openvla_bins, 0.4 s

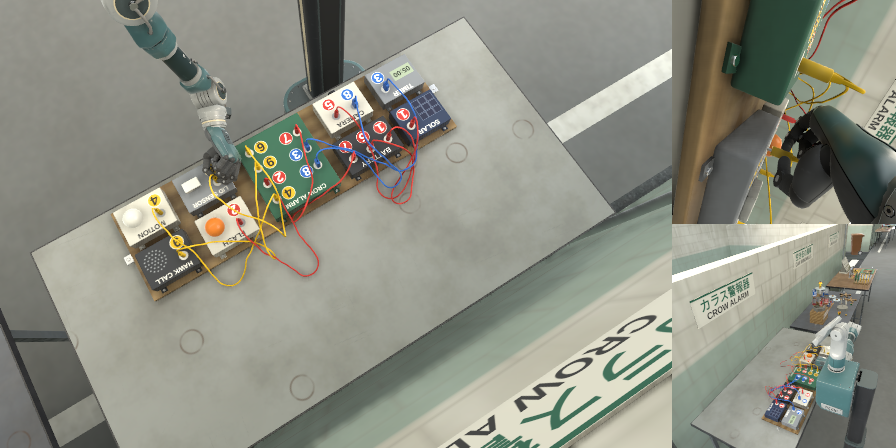R -314 -107 1187, -45 88 16, 87 47 -11, 0, tips 16 36 106, 19 56 108, 7 45 62, -10 43 56, -22 42 51. Base. Camera 1187, 0 -24 -97

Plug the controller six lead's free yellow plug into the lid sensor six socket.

128 129 134 128 128 128 0 128 128 128 128 128 128 128 128 128 128 128 128 128 128 128 128 128 128
